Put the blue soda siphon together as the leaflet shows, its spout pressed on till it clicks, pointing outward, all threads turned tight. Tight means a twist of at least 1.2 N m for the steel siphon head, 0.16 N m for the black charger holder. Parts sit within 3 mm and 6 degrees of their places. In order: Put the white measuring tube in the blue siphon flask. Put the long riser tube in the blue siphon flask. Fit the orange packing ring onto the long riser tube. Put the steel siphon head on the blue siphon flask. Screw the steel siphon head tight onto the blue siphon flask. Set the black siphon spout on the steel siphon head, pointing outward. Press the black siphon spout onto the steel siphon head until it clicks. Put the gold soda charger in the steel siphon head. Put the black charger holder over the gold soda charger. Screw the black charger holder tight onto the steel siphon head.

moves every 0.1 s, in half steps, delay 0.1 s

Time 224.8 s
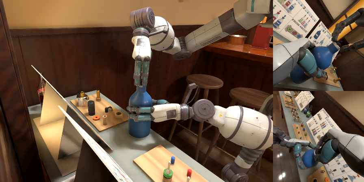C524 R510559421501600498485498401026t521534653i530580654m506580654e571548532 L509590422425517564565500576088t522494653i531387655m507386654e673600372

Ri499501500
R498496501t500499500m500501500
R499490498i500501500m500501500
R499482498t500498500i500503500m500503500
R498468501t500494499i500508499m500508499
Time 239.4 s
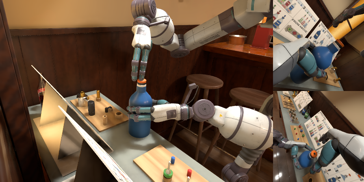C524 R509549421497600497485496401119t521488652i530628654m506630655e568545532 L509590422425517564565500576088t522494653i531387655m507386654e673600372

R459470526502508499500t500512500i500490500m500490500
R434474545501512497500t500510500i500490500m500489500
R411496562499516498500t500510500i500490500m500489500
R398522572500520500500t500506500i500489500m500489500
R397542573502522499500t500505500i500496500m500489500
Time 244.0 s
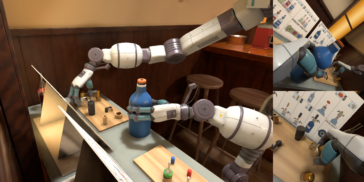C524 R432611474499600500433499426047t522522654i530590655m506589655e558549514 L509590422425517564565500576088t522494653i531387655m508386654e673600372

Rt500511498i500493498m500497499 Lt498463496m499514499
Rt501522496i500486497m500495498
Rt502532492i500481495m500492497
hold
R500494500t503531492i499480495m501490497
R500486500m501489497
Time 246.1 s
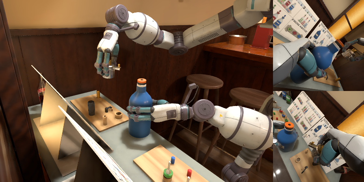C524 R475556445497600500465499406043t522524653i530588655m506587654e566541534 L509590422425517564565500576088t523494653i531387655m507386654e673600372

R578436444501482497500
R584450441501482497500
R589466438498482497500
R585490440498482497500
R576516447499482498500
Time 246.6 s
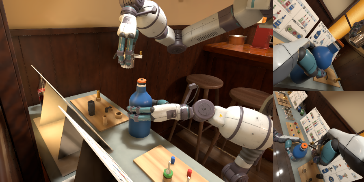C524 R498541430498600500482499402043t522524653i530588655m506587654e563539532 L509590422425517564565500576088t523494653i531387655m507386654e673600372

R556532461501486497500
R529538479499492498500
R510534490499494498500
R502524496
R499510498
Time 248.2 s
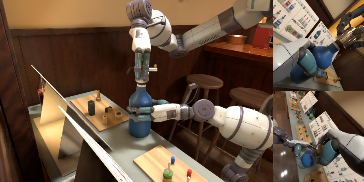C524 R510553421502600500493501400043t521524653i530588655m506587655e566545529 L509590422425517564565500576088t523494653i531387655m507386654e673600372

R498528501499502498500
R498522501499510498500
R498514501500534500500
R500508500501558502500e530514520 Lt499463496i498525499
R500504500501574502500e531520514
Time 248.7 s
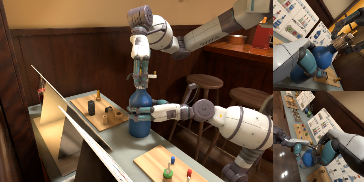C524 R510559421503600500482500402043t521524653i530588655m506587654e570547531 L509590422425517564565500576088t523494653i531387655m507386654e673600372

R500502500501582502500
R497502499501570502500t506531493
R497502499501550502500
R500502500500528500500
R500502500
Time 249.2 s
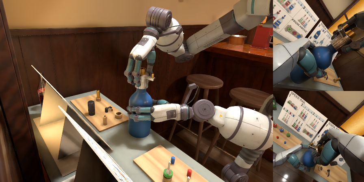C524 R509559421502600498428500431043t520524653i531587655m506588654e575552532 L509590422425517564565500576088t523494653i531387655m507386654e673600371

hold
Rt507531492
Rt506525494i499485496
Rt506523496i499491499m500493498
Rt504505502i500504502m500506501
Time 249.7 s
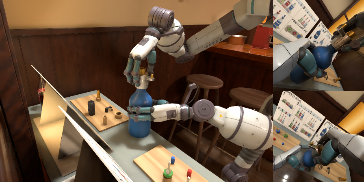C524 R509559421502600498425500434043t520524653i530588655m506588654e576553532 L509590422425517564565500576088t523494653i531387655m507386654e673600371

Rt501479502i502529502m501523502
Rt500468499i503533500m501533501
Rt499465497i503530498m503528501
Rm502520498
Rt500490498i501509498m502512498
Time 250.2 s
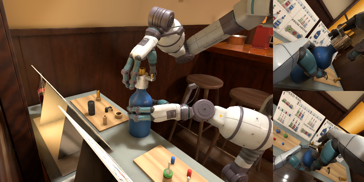C524 R510559421502600498425500434110t521492653i533624656m508621657e576553532 L509590422425517564565500576088t523494653i531387655m507386654e673600371

hold
hold
hold
R496488481497500506500
R494474462494500513500
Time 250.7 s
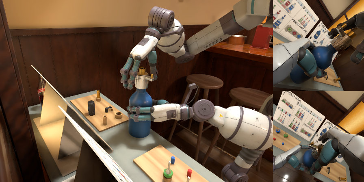C524 R509559420502600497425499434119t521486652i534630653m509630654e576553532 L509590422425517564565500576088t523494653i531387655m507386654e673600371

R496470454493500516500
R495474452492498514500
R495484438493486508500
R491494424498472504500
R479502427500466500500
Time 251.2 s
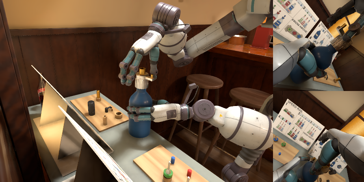C524 R508552405491599491431487429119t521486652i534630653m509630654e571556523 L509590422425517564565500576088t523494653i531387655m507386654e673600372

R462502441499466498500
R451502463499466498500
R445502485498466501500t500504501
R448502514498466501500
R457502538497466499500t497504501
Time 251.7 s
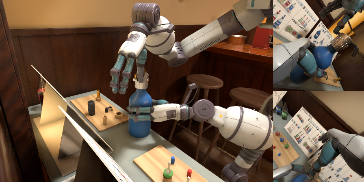C524 R497552394494599490457488411119t524485652i534630653m509630654e560553512 L509590422425517564565500576088t523494653i531387655m507386654e673600371

R477502557497464499500
R499504567500464500500t495500500e514484540
R524502569500466500500t495497499
R547504565501466497500t496495498
R568504553501466497500t498493497
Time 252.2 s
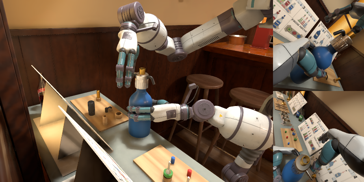C524 R496552407497599487485487402117t521492654i534630653m509630654e562548521 L509590423426517564565500576088t523494653i531387655m507386654e673600371

R581502537502468499500t501493498
R580502512502482499500t502493498
R571502487501494497500t505494499
R558502464
R545502446t507500500
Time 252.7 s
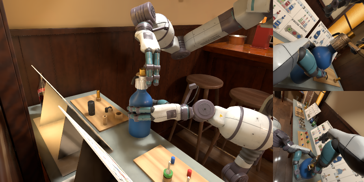C524 R517552413499599487507487401119t516482650i534630653m509630654e569547531 L509590422425517564565500576088t523494653i531387655m507386654e673600371

R521504432t507503501
R499502427t507505502
R475502432t503506502
R456502443t500508503
R440502463t499508503
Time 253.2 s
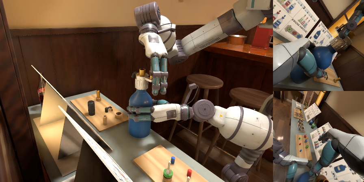C524 R519553396500599488506488401119t524482650i534630653m509630654e562551518 L509590422425517564565500576088t523494653i531387655m507386654e673600371

R428502483t500508503 Lt497463496i498525500m500514499
R427502510t501506502
R433502532t498504500
R449502552t495501499
R468502565t494499499
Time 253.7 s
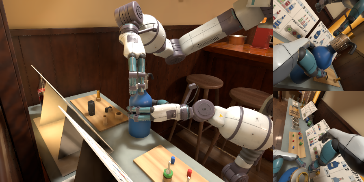C524 R503553395501599488506488401117t529492654i534630653m509630654e556549510 L509590422425517564565500576088t523494653i530387655m507386654e673600371

R492502571t494497499
R516502572t495495498
R538502561t497494498e539498560
R556502546t499495498e541500555
R568504521t502501501
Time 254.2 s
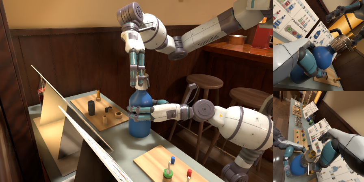C524 R504553414500599487506487401116t518494652i534630653m509630654e563547524 L509590423426517565566500576088t522494653i531387655m507386654e673600371

R571502499t504500501
R566502474t506499500
R554502453t507498500
R533502437t507500500
R512500429t506503501
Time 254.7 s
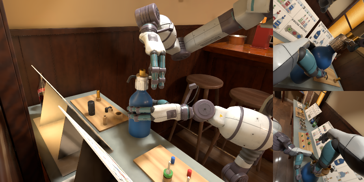C524 R521553409500599488507488401119t521489651i534630653m509630654e569548529 L509590422425517564565500576088t522494653i530387655m507386654e673600371

R487500429t504503501
R465502435t502504501
R446502450t499504501
R433502472t497504501
R429500497t496504501
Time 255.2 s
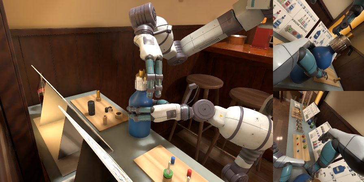C524 R514553393500599488506488401119t527489652i534630653m509630654e560552513 L509590422425517564565500576088t522494653i530387655m507386654e673600371

R430502519t495504500
R442502543t494502500
R456502560t493501500
R480502569t494500500
R502502572t495498499
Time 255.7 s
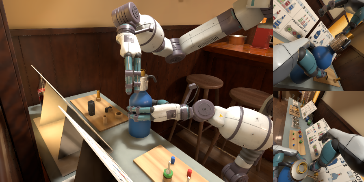C524 R499553402500599487506487401113t522497653i534630653m509630654e557548513 L509590422426517564565500576088t522494653i530387655m507386654e673600371

R529504566
R547502554t500497500
R561502534t503494499e541502548
R565502516t505498501
R540498505t506495499
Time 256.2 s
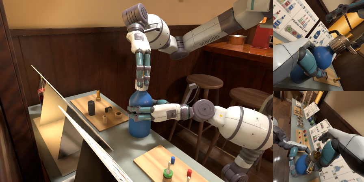C524 R510554415499599487506487401114t516496652i534630653m509630654e566547528 L509590423426517564566500576088t522494653i530387655m507386654e673600371

R508492502t508499501
R496492500t508499500
hold
Rt506500500
Rt505502501
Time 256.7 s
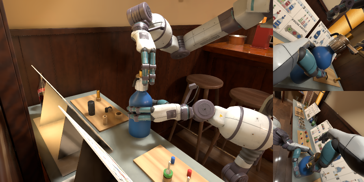C524 R513553416500599487507487401118t522492652i534630653m509630654e568546531 L509590422425517564565500576088t522494653i530387655m507386654e673600371

Rt504500500
Rt504502501
R499498498t500505502i500493501m500497500
R497490499t499504501i500490501m500493500
R497478502t499503501i500488501m500490500
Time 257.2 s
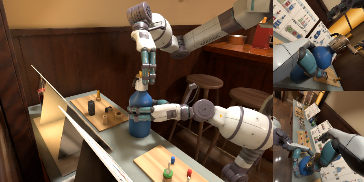C524 R513552416500599487507487401114t522492653i534625654m509629654e568546531 L509590422425517564565500576088t522494653i530387655m507386654e673600371

R494464506503502501500t500501500i500489500m500489500
R494464513507502500500t500499500i500489500m500489500
R490478519513500499500i500490500m500489500
R490494522515500498500i500495500m500490500
R491506517513502499500i500497500m500495500
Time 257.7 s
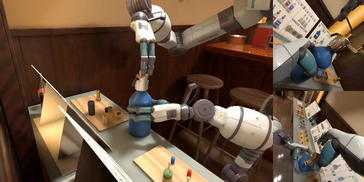C524 R512545419499600493506493400097t522494653i534609655m509613654e564542531 L509590422425517564565500576088t522494653i530387655m507386654e673600371

R494510510510500501500t500503500m500499500
Rt500515502i499493500m500496500
R498502501500500500500t500502500i500499500m500498500
Rt500502499i500501500
Rt500501499
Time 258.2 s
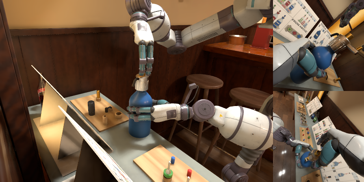C524 R511546422499600499506499400084t522501654i533604655m509606654e563540531 L509590422425517564565500576088t522494653i530387655m507386654e673600371

Rt500507499
Rt500505500
Rt500512500i500494500m500494499
Rt500501500i500501500m500501500
R499506498t500503500i500501500m500501500
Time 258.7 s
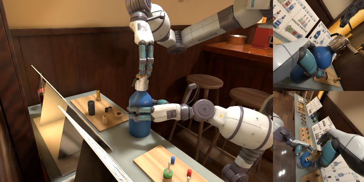C524 R511546422499600499506499400073t522510653i534603655m509603654e563540531 L509590422425517564565500576088t522494653i530387655m507386654e673600371

R499512498500502500500
R499524498m500501500
R498534501
R498540501499502498500
R497540499500506500500
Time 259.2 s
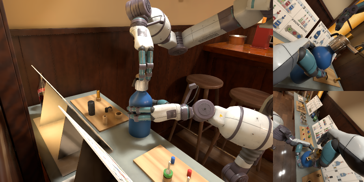C524 R511552421500600499505499400076t522510653i534606655m509606654e565541531 L509590422425517564565500576088t522494653i530387655m507386654e673600371

R499530498500520500500
R499516498500538500500
R499508498500552500500
R499504498500558500500
R499500498500558500500
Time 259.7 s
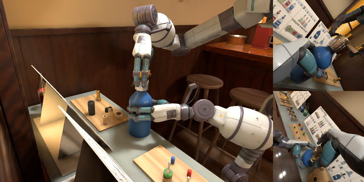C524 R510557421501600500473500404076t520510653i534606655m509606654e570543535 L509590422425517564565500576088t522494653i530387655m507386654e673600371

R498500497499554503500t501500500e517518502
R498500497499548503500
R499500498500544500500t502500500
R499500498500542500500
R499500498501540502500
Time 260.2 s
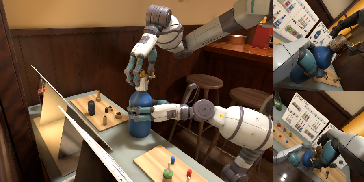C524 R510557421501600499436500424077t520509653i534606655m509606654e573547535 L509590422425517564565500576088t522494653i530387655m507386654e673600371

R499500498501532502500t503501500
R499500498501526502500t505501500
R497500499501516502500t507502500
R497500499t508502501m498499500
Rt510502501m497499500
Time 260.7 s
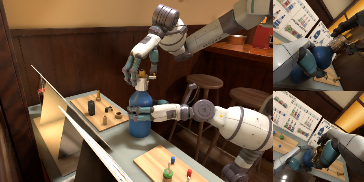C524 R510557420500600499419499442078t516509652i534606655m511607654e574551532 L509590422426517565566500575087t522494653i530387655m507386654e673600370

Rt511502501m497498500
R498500501500506500500t511503501
R497500499500514500500t512503501m497498500
R497500499500522500500
R497500499500528500500t511503501
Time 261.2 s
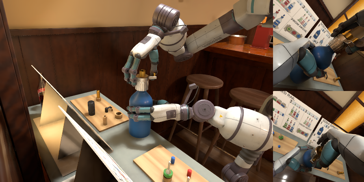C524 R510557420500600499416500445077t520508653i534606655m510606655e573551532 L509590423426517565566500575086t521493653i531387655m507386655e672600370

R497500499501532502500t509504500m497499500
R497500499501532502500 Lt502465497i499524500m499513499
R497500502503530501500t509505500
R497500502503522501500m496500500
Rt509506501
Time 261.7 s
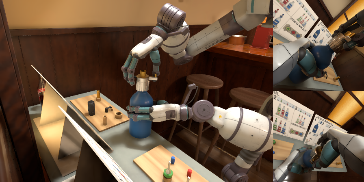C524 R510557420500600499407500464078t521508653i534606655m510606655e572555527 L508590423427517566567500574084t519492653i531388655m508388655e672600368

Rt510506500
R495500503500508500500t510507500m495500499 Lt504465497
Rt511507500
hold
R495500503501516502500m495499500
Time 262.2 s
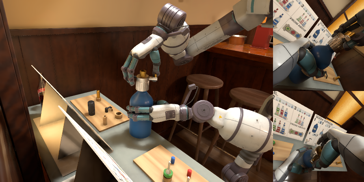C524 R510557420500600499406500465077t520508653i534606655m510606654e572555526 L508590423428517567568500574084t520492653i532388655m508388655e671600367

R495500503501524502500t511507501
R495500503500530500500t511508501
R495500503501530502500t512508501 Lt505465497
R495500503503524501500
Rt513509500m494499499
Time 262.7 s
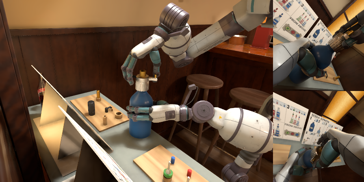C524 R510557419500600499402500478078t519509653i534606655m510607655e571557522 L508591423428518567568500573084t521492653i532388655m507388655e671600366

R496500505t514509500
hold
R498500504501510502500t515508500
R498500504501494502500m495497500
R498498504501474502500t515508500m495497500
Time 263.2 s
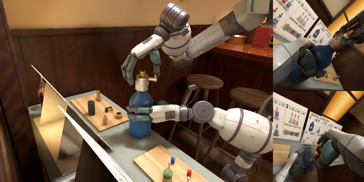C524 R510557419500600499403500477076t520510653i534606655m509608654e571557522 L508591423428517567568500573084t521492653i531388655m507387655e671600366

R498492504500456500500
R498484504500448500500t509507500
R498462501498462501500t503504500m498499500
R502444499497484499500t501501500m503501500 Lt504464496i498523500m498512498
R502442499t496496500m505501500
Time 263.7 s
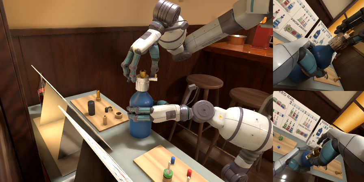C524 R510551420499600500418499443069t533516653i534606655m504605654e571550531 L508591423426517565566501575084t522492653i531389655m507388655e672600370

R500452500t489494500
R500472500t489494500
R500490500
hold
hold
R491494505500494500500t499503500i500497500m500497500
